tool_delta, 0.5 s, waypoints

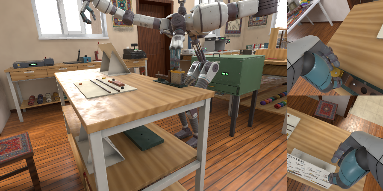R -462 -265 1609, 55 84 4, -73 50 -46, 30, tips 21 33 153, 30 83 154, 6 83 154. L 167 104 910, -5 100 2, 10 -2 99, 28, tips 21 -34 153, 34 -82 155, 9 -82 154. Camera 1034, -1 29 96, 100 4 0

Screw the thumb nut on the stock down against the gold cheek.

R500500500500500500499t500500500i500500500m500500500 L501499503507499387501t500500500i500501500m500500500
